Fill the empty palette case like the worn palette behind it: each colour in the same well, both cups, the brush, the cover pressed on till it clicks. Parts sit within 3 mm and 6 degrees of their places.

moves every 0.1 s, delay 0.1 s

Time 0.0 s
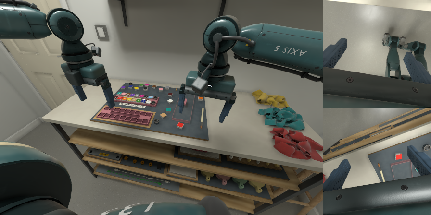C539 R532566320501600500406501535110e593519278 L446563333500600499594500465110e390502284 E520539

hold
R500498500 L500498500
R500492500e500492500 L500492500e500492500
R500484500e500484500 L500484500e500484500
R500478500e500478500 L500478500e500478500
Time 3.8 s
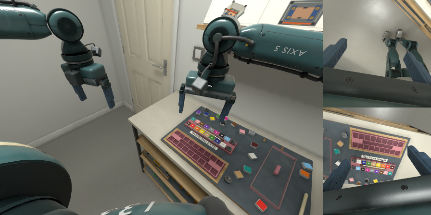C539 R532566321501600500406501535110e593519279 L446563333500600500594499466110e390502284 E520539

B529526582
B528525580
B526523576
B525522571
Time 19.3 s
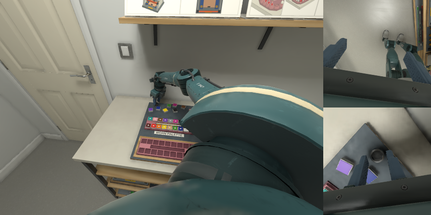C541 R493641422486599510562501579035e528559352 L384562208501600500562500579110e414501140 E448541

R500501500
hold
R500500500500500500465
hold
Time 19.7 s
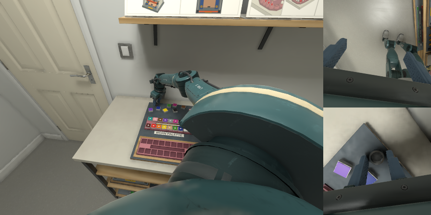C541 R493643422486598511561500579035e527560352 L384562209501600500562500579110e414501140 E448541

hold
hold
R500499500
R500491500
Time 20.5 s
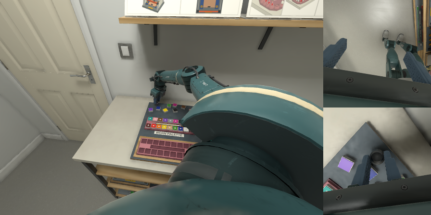C541 R494637420487599511561500579026e534555353 L384562209501600500562500579110e414501140 E448541

R524496457498493499500
R526500452498492499500
R527501451497492499500
R527500452497492499500
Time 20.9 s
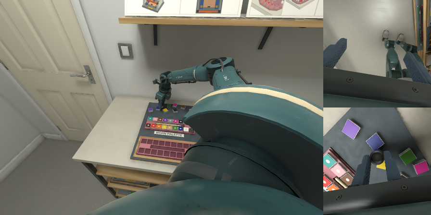C541 R503635404487599508553500585026e556547351 L384562209501600500562500579110e414501140 E448541

R527500452497492499500
R527501452497492499500
R527501452497492499500
R527501452497492499500
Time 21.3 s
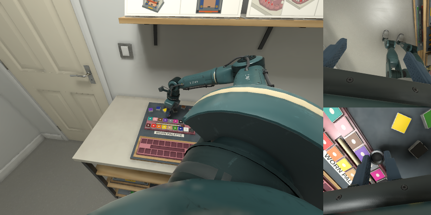C541 R514635384488599503543502590026e573544343 L384562209501600500562500579110e414501140 E448541

R527501452498492499500
R527501452498492499500e530493475
R526500452497492499500e528495474
R526500452497492499500
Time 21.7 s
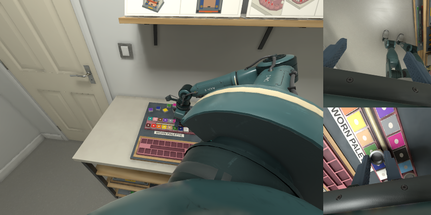C541 R525634364489599499532504595026e586540333 L384562209501600500562500579110e414501140 E448541

R526501453497492499500
R526502456497492499500
R523501461498492500500
R517502470498494500500e512493481
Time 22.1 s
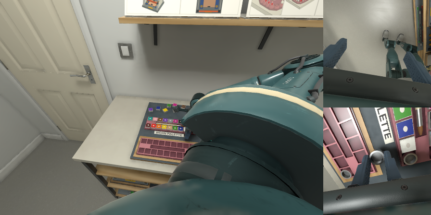C541 R536635344491599494521508597026e596536322 L384562209501600500562500579110e414501140 E448541

R512503479498495500500
R506503490
R502502496
hold
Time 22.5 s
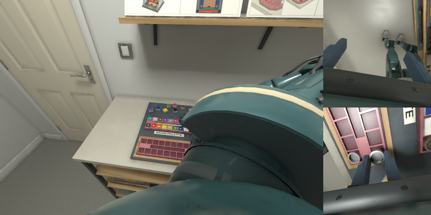C541 R542636335491599492514509599026e599534316 L384562209501600500562500579110e414501140 E448541

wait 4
R499499501
hold
hold
hold
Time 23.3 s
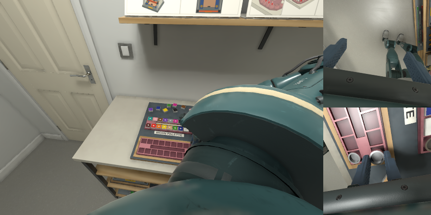C541 R541636335491599492514510599026e599534316 L384562209501600500562500579110e414501140 E448541

R501507499500500499500
R502512499
R502512500
R500507500
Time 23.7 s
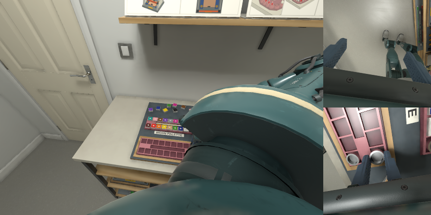C541 R542639334492599492514510599026e598534318 L384562208501600500562500579110e414501140 E448541

R499503501501500501500
R499502502503500502500
R500503501507500505500
R501504499510500507500
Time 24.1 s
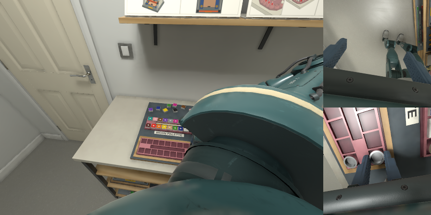C541 R541640335490599494514507599026e598535319 L384562209501600500562500579110e414501140 E448541

R501503499507500505500
hold
hold
R500500500500500500510
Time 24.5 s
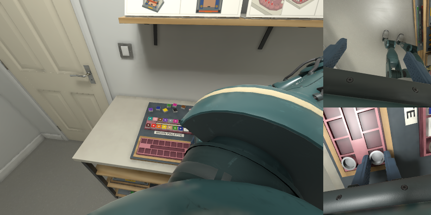C541 R542641334484599502514500599026e600534315 L384562209501600500562500579110e414501140 E448541

R500500500500500500508
hold
hold
R500499500
R501493501
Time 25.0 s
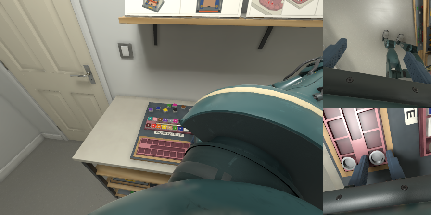C541 R542641334484599502514500599034e600534315 L384562209501600500562500579110e414501140 E448541

R502487502
R508487508499504499500
R514491516498509498500e504498491
R522496526498513497500
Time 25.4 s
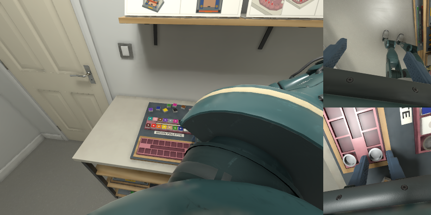C541 R543637336484599502515500599034e601531313 L384562209501600500562500579110e414501140 E448541

R527499532498516497500
R530500534497518496500
R530500535497518496500e499504503
R530500535498518496500
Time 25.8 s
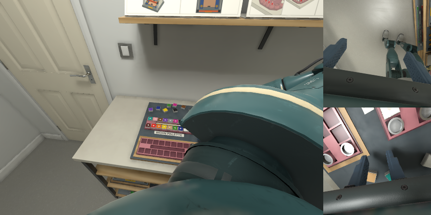C541 R554636348489599502537503593034e601531312 L384562209501600500562500579110e414501140 E448541

R529500535499518496500
R527499532499518495500
R524499528499517495500
R518500522499514496500
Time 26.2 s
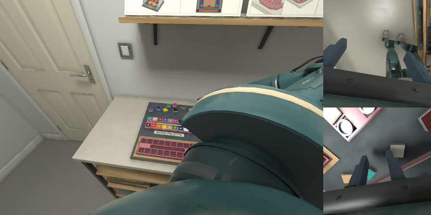C541 R566636362496600501560502580034e600532315 L384561209501600500562500579110e414501140 E448541

R514502515499512497500e497504506
R507502508e499505503
hold
hold
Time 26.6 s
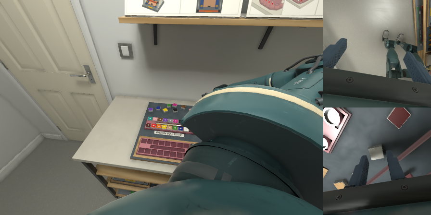C541 R572637369500600499573500569034e599535317 L384562208501600500562500579110e414501140 E448541

hold
hold
R500507498500501500500
R500514497
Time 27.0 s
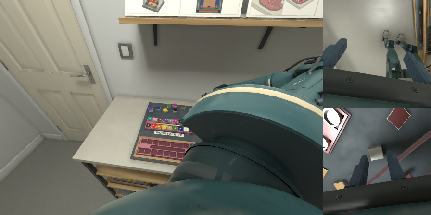C541 R572637369500600500573500569034e599535318 L384562208501600500562500579110e414501140 E448541

R500515498500501500500
R500512499
R500507500
hold
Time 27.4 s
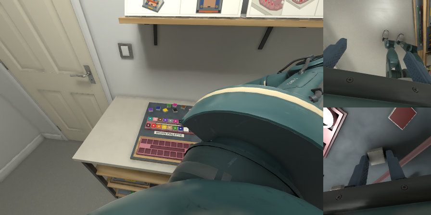C541 R572643368500600500574500568034e597536320 L384562209501600500562500579110e414501140 E448541

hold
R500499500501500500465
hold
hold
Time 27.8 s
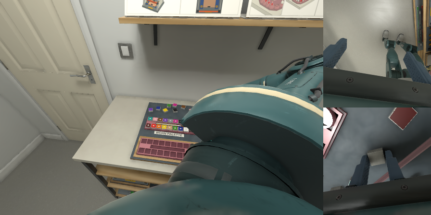C541 R572643368500600500574500568028e597536320 L384562209501600500562500579110e414501140 E448541

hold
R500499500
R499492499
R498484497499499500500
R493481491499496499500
